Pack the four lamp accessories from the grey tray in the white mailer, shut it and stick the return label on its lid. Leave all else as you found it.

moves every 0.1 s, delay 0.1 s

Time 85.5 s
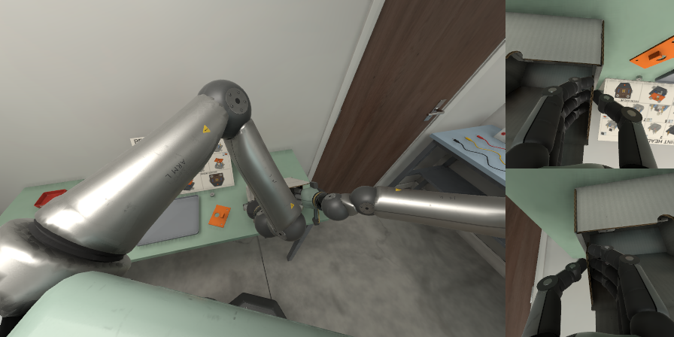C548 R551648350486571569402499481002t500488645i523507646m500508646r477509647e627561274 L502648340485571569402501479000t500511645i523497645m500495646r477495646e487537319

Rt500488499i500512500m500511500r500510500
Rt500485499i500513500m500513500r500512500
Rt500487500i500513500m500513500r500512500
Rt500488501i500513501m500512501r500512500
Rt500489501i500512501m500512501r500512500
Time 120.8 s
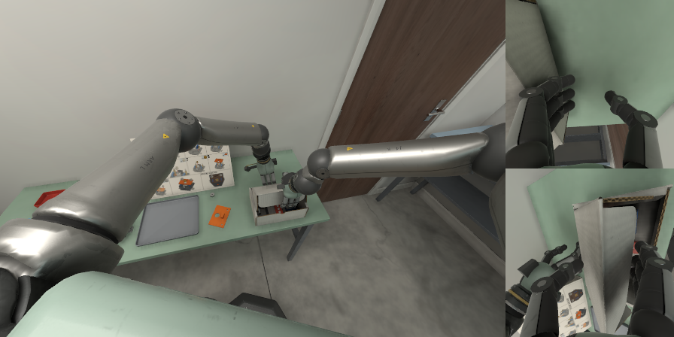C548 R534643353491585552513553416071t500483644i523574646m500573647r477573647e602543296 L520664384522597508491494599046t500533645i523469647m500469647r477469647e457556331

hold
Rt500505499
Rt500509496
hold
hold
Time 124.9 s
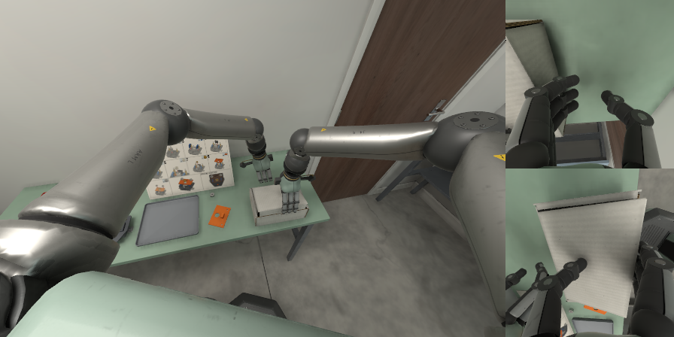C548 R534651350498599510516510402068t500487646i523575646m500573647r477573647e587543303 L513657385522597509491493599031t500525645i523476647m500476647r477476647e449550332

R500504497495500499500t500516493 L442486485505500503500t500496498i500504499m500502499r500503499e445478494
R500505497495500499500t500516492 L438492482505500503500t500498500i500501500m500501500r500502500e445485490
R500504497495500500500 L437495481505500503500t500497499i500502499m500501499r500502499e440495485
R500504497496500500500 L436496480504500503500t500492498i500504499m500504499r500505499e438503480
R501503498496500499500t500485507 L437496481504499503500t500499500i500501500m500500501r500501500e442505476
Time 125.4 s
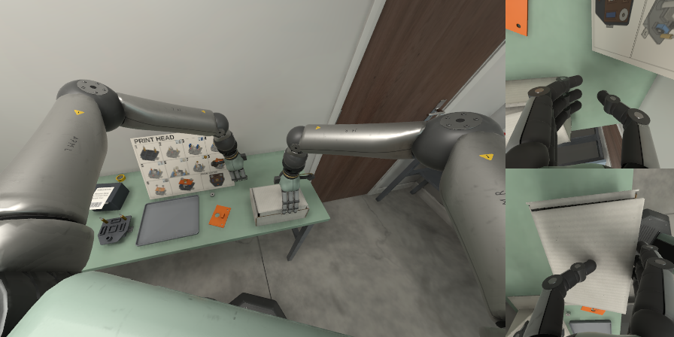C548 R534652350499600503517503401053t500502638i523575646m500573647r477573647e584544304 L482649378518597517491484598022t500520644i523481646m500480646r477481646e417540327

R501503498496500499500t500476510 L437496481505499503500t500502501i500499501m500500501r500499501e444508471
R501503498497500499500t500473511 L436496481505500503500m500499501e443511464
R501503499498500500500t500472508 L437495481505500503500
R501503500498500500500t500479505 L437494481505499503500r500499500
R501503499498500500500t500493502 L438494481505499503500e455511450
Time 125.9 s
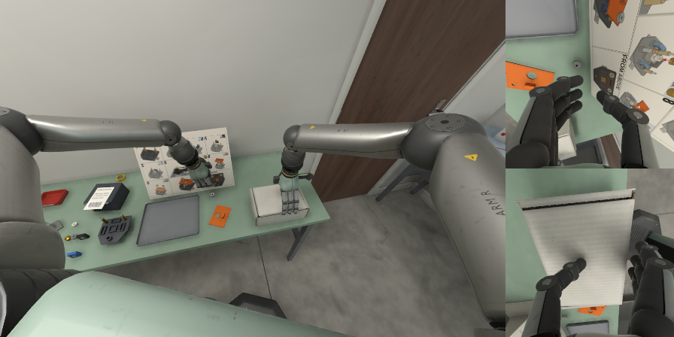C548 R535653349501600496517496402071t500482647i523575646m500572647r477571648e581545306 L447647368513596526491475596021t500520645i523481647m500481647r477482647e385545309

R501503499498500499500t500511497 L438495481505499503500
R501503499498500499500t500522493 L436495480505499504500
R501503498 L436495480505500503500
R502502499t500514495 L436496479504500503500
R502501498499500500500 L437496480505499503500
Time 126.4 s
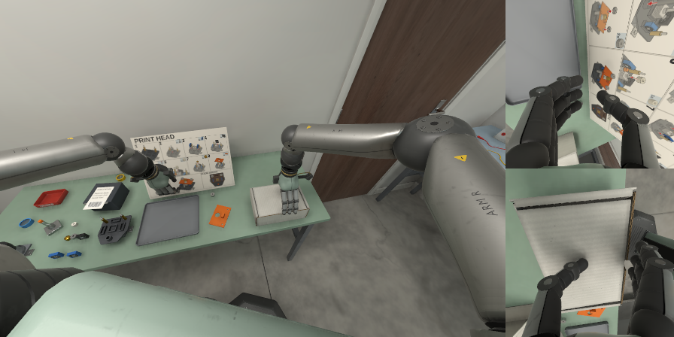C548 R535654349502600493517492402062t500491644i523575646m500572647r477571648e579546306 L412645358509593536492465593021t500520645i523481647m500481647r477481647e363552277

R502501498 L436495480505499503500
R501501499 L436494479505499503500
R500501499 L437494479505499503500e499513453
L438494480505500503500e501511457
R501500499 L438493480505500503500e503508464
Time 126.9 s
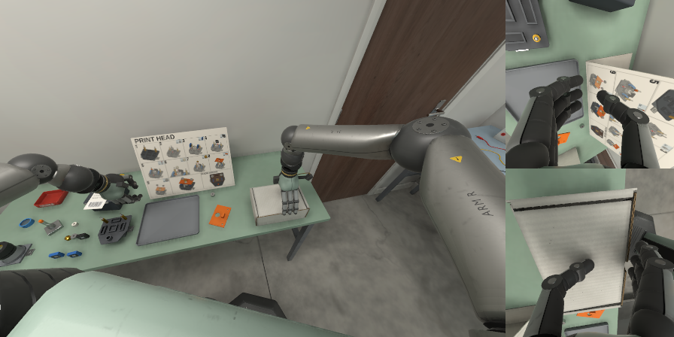C548 R535656349502600492517491402056t500498641i523575646m500572647r477571648e578548307 L377643348504589544492456589021t500520645i523481647m500481647r477481647e357560245

R501500499 L437492479504499503500e504507470
R501500499 L438490481505499503500e504504477
L438493481505499503500e503502483
R501500499 L444496482505499503500e502501489
L451498484504500503500e501501495
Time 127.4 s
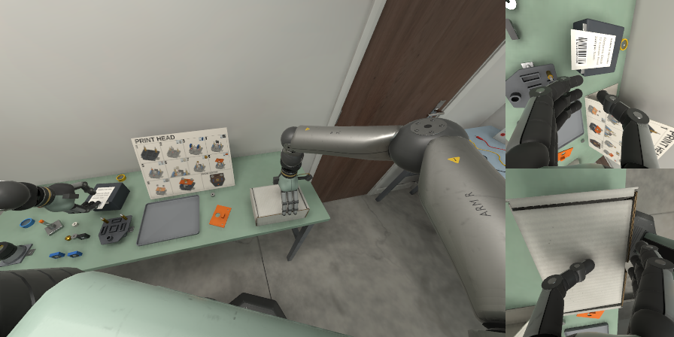C548 R535656350502600492517492402055t500498641i523575646m500572647r477571648e578548307 L342639339499585553494447585021t500520645i523481647m500481647r477481647e359564229

L465499488503500502500e500499499
L477498491502499501500
L489497495
L497498498
hold
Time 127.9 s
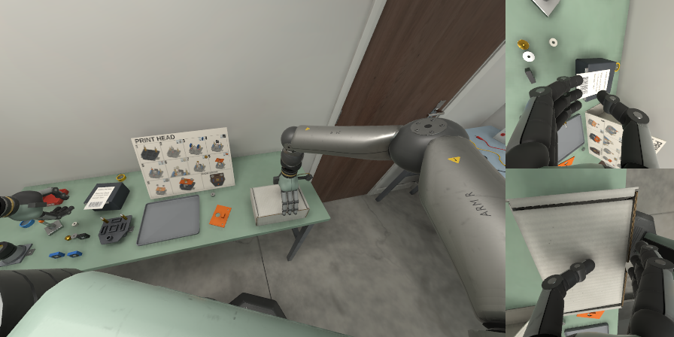C548 R535656350502600492517492402055t500499641i523575646m500572647r477571648e578548307 L324638334497582557495443582021t500520645i523481647m500481647r477481647e360563227

hold
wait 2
L502498499
hold
L502499499
hold
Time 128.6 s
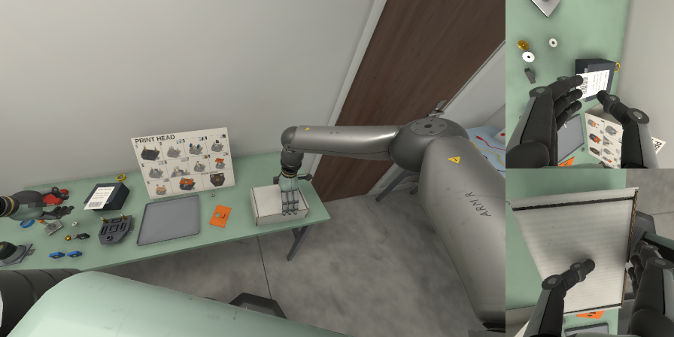C548 R535656350502600492517492402055t500499641i523575646m500572647r477571648e578548307 L324638334497582557495443582021t500520645i523481647m500481647r477481647e360563227

hold
L501498499
R501493499t500459504i500468500m500472499r500473499 L505503500502500501500
R501481499t500443501i500471500m500474499r500475499 L511513502503500501500
R504471498501505500500t500458502i500479499r500482498 L516521503504500500500
R510466498502515499500 L518525504505500500500e503515498
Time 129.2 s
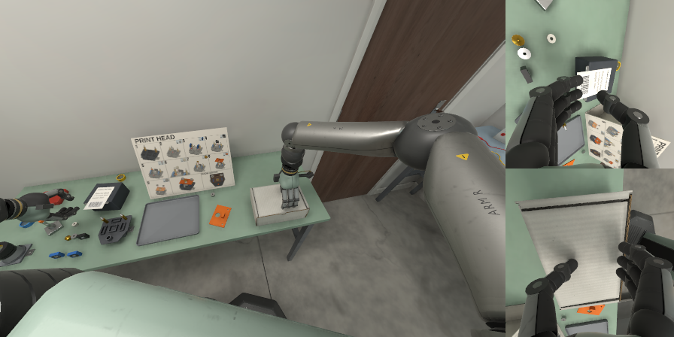C548 R535651350502600492516492402067t500463646i523548647m500548647r477548647e579546307 L327643335496581559495441580021t500520645i523481647m500481647r477481647e360564225

R516468499503523498500t500495500 L515525504504500501500e503516500
R520473500503529498500e516484493 L509523504503500500500e501512505
R522478500504532497500t500501500e514483493 L504520505503500500500e500509507
R521479500504533497500e511481492 L501517506503500501500e500508509
R521481499504533497500e510482492 L500512506504500501500e500509507
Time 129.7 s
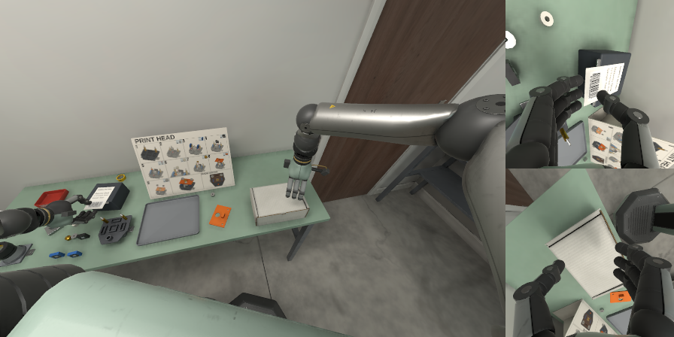C548 R544637350503600497472498404076t500451645i523546647m500546646r477546647e589536303 L332655338496577564495436577021t500520645i523481647m500481647r477481647e361571226

R523483499504533497500e511487492 L499507508505500500500e501509506
R525485500504533497500e509487493 L500502508505500500500
R527488500504533497500e509489493 L501496508504500500500
R527492500505533497500e509494494 L501492505503500500500
R527495500505533497500e507493494 L501489502
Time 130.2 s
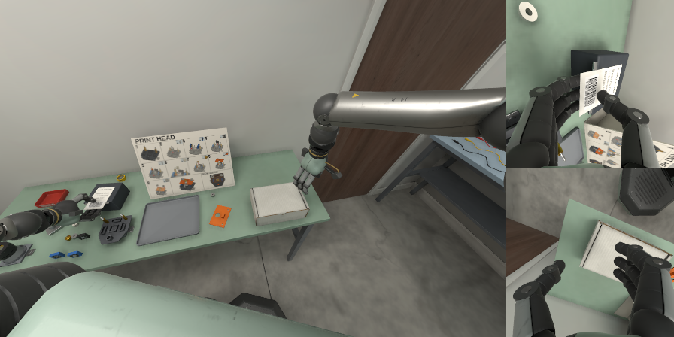C548 R558628351509600502417508445076t500452645i523546647m500546646r477546647e595528298 L331658343496571570495430571021t500520645i523481647m500481647r477481647e362575228

R524497500504529498500e504494496 L501490498
R518502499503522498500 L500494498
R511504499502513499500
R505503500500506500500
hold
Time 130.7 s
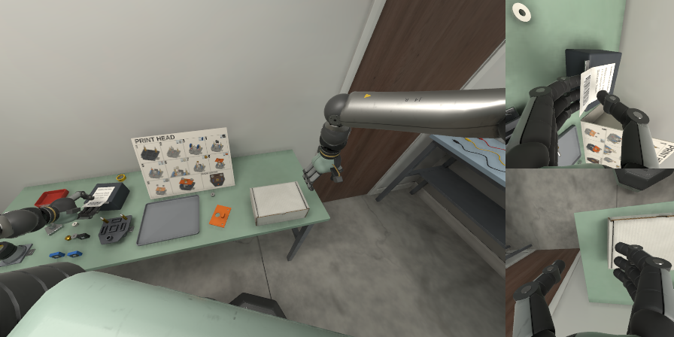C547 R567628351513599503402514483076t500452645i523546647m500546646r477546647e599527296 L331655344496571571495429571021t500520645i523481647m500481647r477481647e362574227

hold
L501498498
hold
hold
R502499499 L501498498
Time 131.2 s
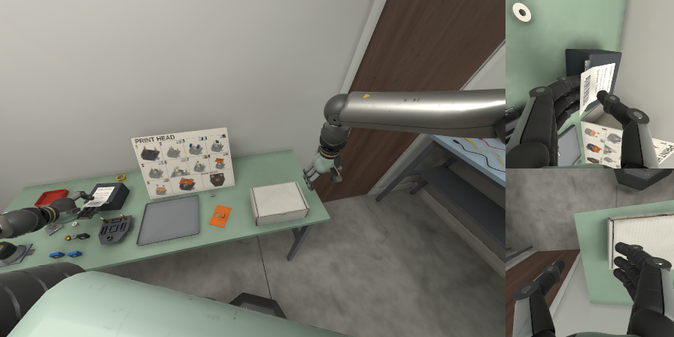C547 R567629351513599502402513484076t500452645i523546647m500546646r477546647e599527296 L331655343496571571495429571021t500520645i523481647m500481647r477481647e362574227

hold
hold
hold
Lt500498500i500502500m500502500r500502500
hold
hold
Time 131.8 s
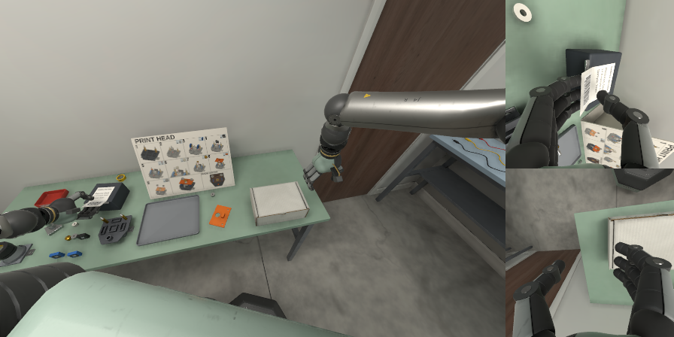C548 R568628351513599502402513484076t500452645i523546647m500546646r477546647e599527296 L331655343496571571495429571020t500520645i523482647m500482647r477482647e362574227

Lt500498500i500502500m500502500r500502500
Lt500498500
Li500502500r500502500
Lt500498500m500502500
Lt500498500i500502500r500502500
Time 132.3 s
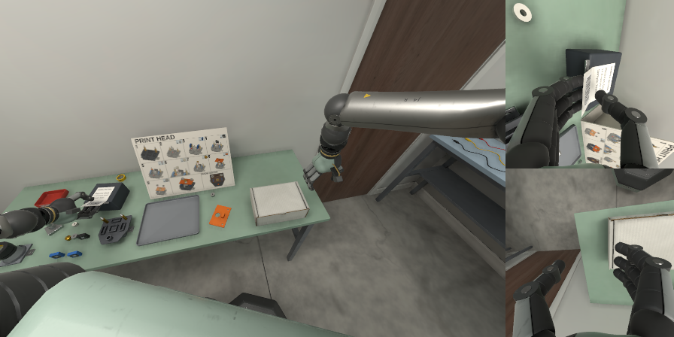C548 R568628351513599502402513484076t500452645i523546647m500546646r477546647e599527296 L331655343496571571495429571015t500517645i523484647m500484647r477484647e362574227

Lt500498500
Lt500498500i500502500m500502500r500502500
Lt500498500
Lt500497500i500502500m500502500r500502500
Lm500502500
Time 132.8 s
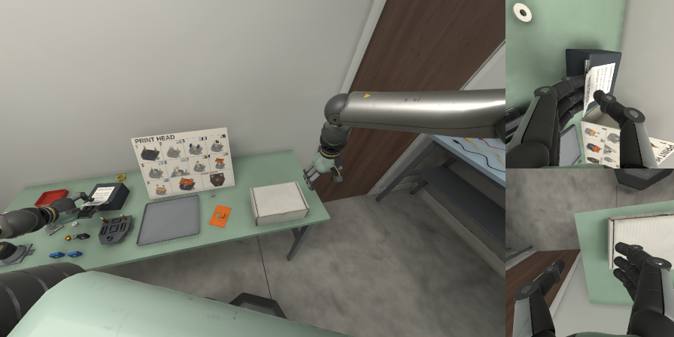C548 R568628351513599502402513484076t500452645i523546647m500546646r477546647e599527296 L331655343496571571495429571010t500514645i523487647m500486647r477486647e362574227

Lt500497500i500502500m500502500r500502500
L500499499t500497500i500502500m500503500r500502500
Lt500497500i500502500r500502500
Lt500496499i500502500m500503499r500502500
L501499499m500503499
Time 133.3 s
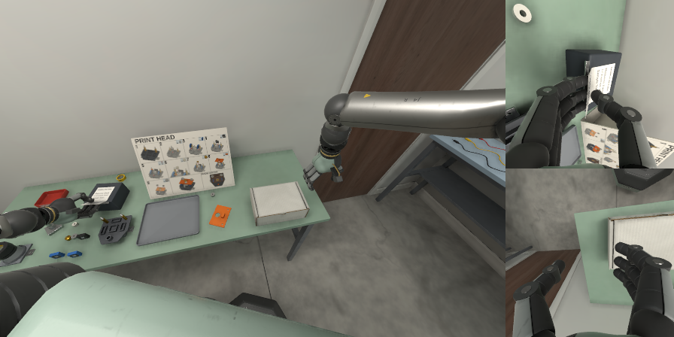C548 R568628351513599502402513484076t500452645i523546647m500546646r477546647e599527296 L331655343496571571495429571003t500510645i523489647m500490647r477489647e362574227

Lm500503499
Lt500499500m500503499
hold
Lt500499500
Lt500498500m500503499
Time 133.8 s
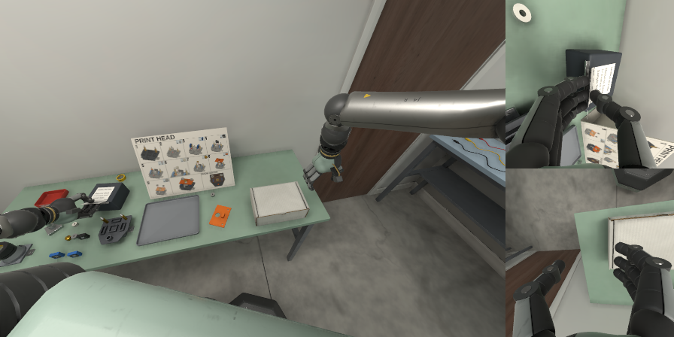C548 R568628351513599502402513484076t500452645i523546647m500546646r477546647e599527296 L331655343496571571495429571000t500509644i523490647m500492646r477490647e362574227

hold
L501493500t500497500
L501484502
L501477503501500501500t500498499
L500474503502500501500
L500472502503500500500t500500499m500504498e501499495
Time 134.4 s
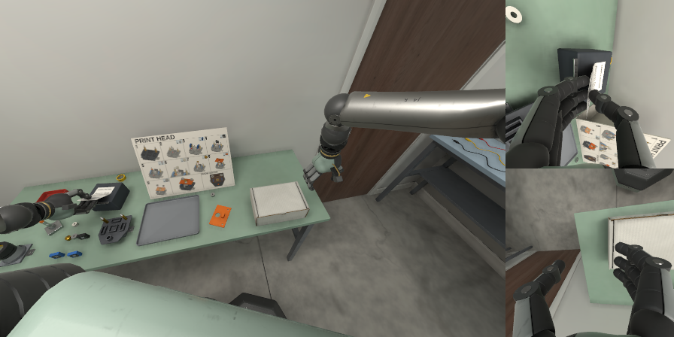C548 R568628351513599502402513484076t500452645i523546647m500546646r477546647e599527296 L331648345495570571496429570000t500507645i523490647m500492646r477490647e361572226

L501468502505500500500t500501499e502500492
L501469501505500500500t500501499e501497493
L501474500504500500500t500501499e501498495
L501482500e501500497
L501490500
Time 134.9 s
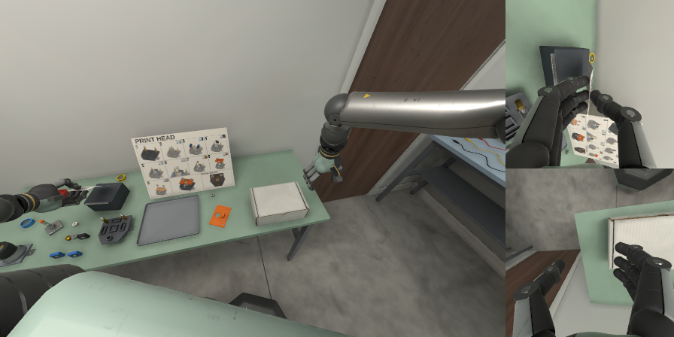C547 R568629351513599502402513484076t500452645i523546647m500546646r477546647e599527296 L331634346495565576496424565000t500509644i523490647m500494645r477490647e362571222

hold
hold
hold
hold
L512498499501503500500
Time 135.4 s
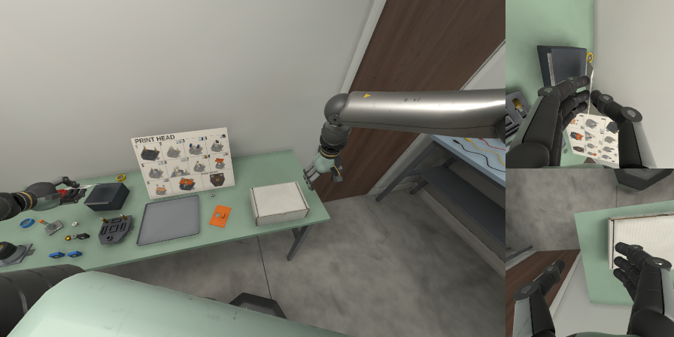C548 R568628351513599502402513484076t500452645i523546647m500546646r477546647e599527296 L331632346495565576496424565000t500510644i523490647m500494645r477490647e362571222

L526498500500506500500
L540498500500509501500e501500496
L551497500500511501500e502502495
L559497500500513500500e501501498
L564497501500514500500e500500501
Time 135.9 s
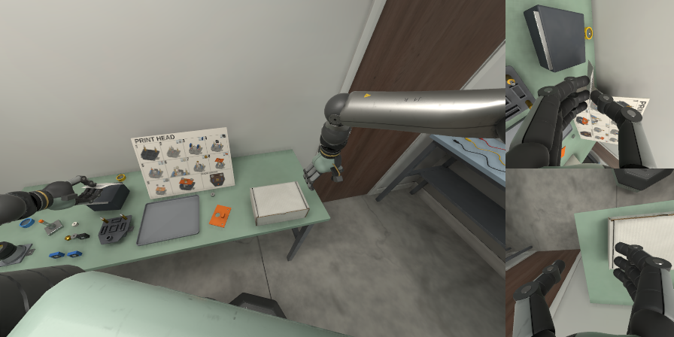C548 R568628351513599502402513484076t500452645i523546647m500546646r477546647e599527296 L351631347506565576506424564000t500510644i523490647m500494645r477490647e363571219

L564498501500514500500e498497505
L565497502500515500500e497498508
L564497502499515500500e496500512
L565497502500515500500e495498516
L565498501500515500500e494496520
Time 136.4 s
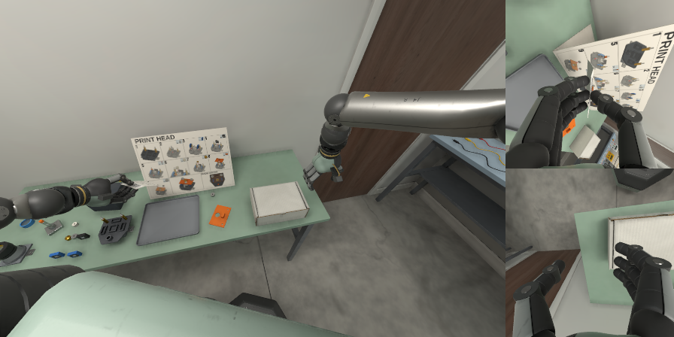C547 R568629351513599502402513484076t500452645i523546647m500546646r477546647e599527296 L383631348524565572522424561000t500510644i523490647m500494645r477490647e362570221

L565497501500515500500e493495525
L564497502500514500500e492493530
L564498502500514500500e492491536
L564498502499514500500e492484545
L565497502500514500500e494473555
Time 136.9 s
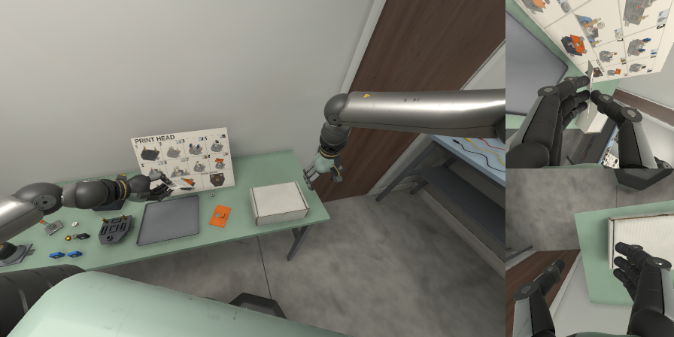C548 R568628351513599502402514484076t500452645i523546647m500546646r477546647e599527296 L422630349544566561539425552000t500510644i523490647m500494645r477490647e359567235

L566498502500515500500e498470562
L566499501500515500500
L566498501500514500500
L566498501500514500500
L565498502500514500500
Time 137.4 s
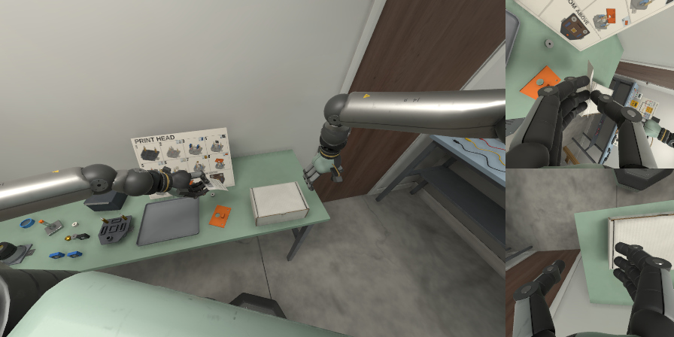C548 R567629351513599502402514484076t500452645i523546647m500546646r477546647e599527296 L458630349559566546553425540000t500510644i523490647m500494645r477490647e359555267

L566499502500514500500
L566499501500514500500
L565499501500515500500e543491559
L565500501500515500500
L565501502500514500500
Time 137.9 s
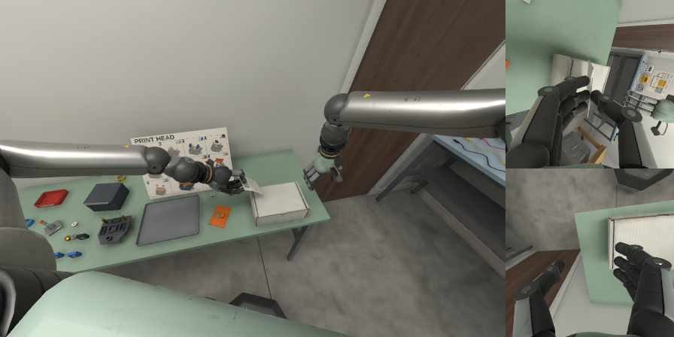C548 R567628351513599502402514484076t500452645i523546647m500546646r477546647e599527295 L490630350568567530561426527000t500510644i523490647m500494645r477490647e377550301

L559503501499512500500
L550505500500511500500
L536505499500508500500e535501522
L523502499500505499500
L511500499500503499500
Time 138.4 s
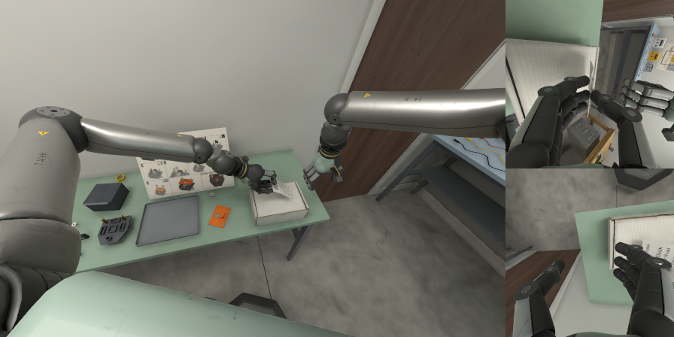C548 R567629351513599502402513484076t500452645i523546647m500546646r477546647e598527295 L520633350573567513566426513000t500510644i523490647m500494645r477490647e401550321

L504500499
hold
hold
hold
hold
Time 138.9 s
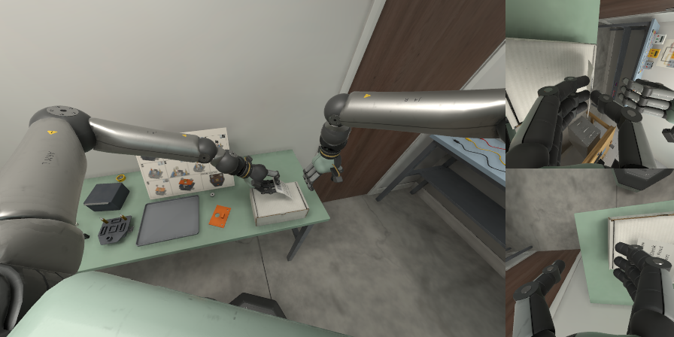C548 R567629351513599502402513484076t500452645i523546647m500546646r477546647e598527295 L522633351573567512566426511000t500510644i523490647m500494645r477490647e404550323

hold
L499500499
hold
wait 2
R492504500 L501509498
R483510502 L501520497
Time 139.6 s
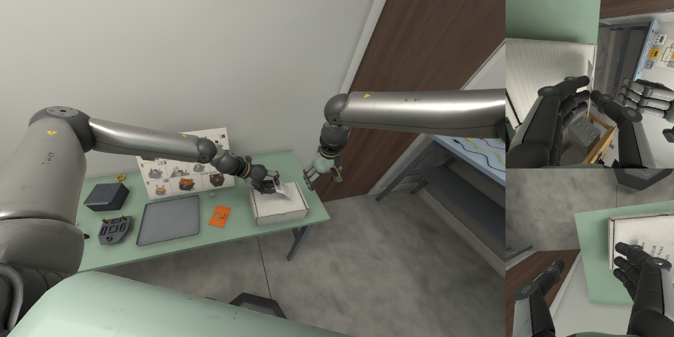C548 R567629351513599502402513484076t500452645i523546647m500546646r477546647e598527295 L522633351573567512566426511000t500510644i523490647m500494645r477490647e404551323

R475516505 L498524496
R470519506 L494522497
R471521505 L492520497
R475521503 L492518497
R484520501 L493516497
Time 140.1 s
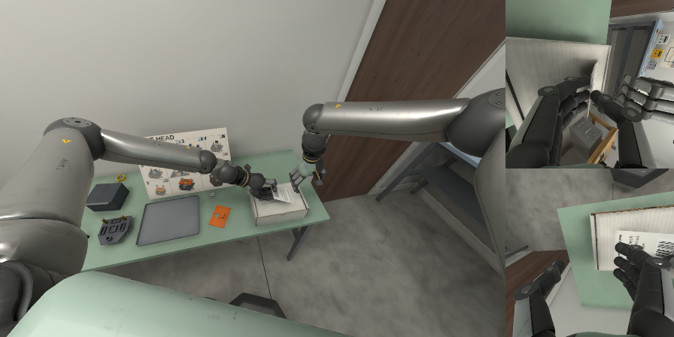C548 R554638354513599502402513484076t500452645i523546647m500546646r477546647e588534301 L520645349574567512566426511000t500510644i523490647m500494645r477490647e404558323

R490521499 L496513498
R495519498 L499508498
R497516499501500500500
R499514499
R500513498
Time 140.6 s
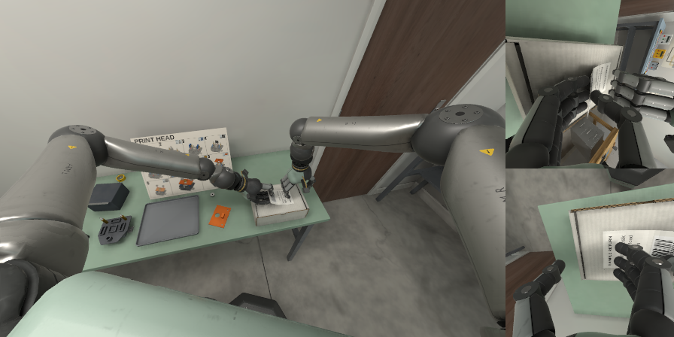C548 R548649355514599502402514484076t500452645i523546647m500546646r477546647e582541305 L518651349574567512566425511000t500510644i523490647m500494645r477490647e404561322

R500511498
R501508499
R501505499
hold
hold
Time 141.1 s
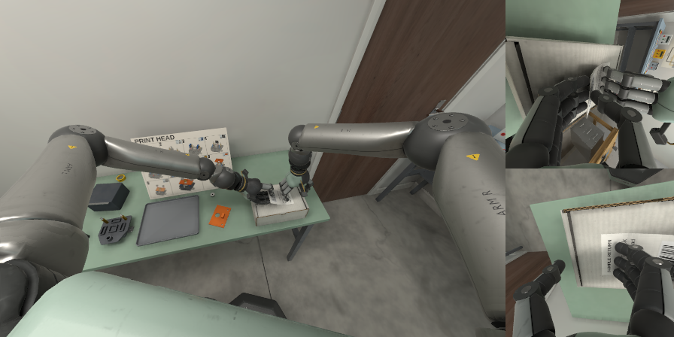C548 R548654355513599503402513483076t500452645i523546647m500545646r477545646e582545305 L518651349574567512566425511000t500510644i523490647m500494645r477490647e404561322

Rr500502501 L502498500500500503500t500498500m500500501
R502504498m500501501 L503497500500500505500t500499500m500500501
Ri500501500e492500502 L504496500499500506500t500501500m500500499
L504497500498500508500i500499500m500500499r500499500e517485509
Rm500501500r500502501 L504497499498500509500t500502500i500498500m500499499r500498500
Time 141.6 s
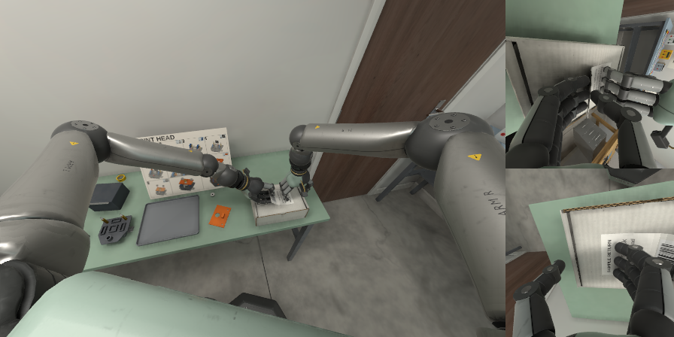C548 R548653355512599503402512484076t500452645i523546647m500546647r477545646e582544306 L519650350569571512570430512000t500510644i523490647m500493646r477490647e406559324

L504497499499500509500t500502500m500498500
Rr500503500 L502498499499500508500t500504500i500496500m500496500r500496500
Rm500502500 L500498499499500505500t500507500i500493500m500490501r500493500
L498498499t500507501m500488501
Rr500503501 L496498499500500501500m500489501
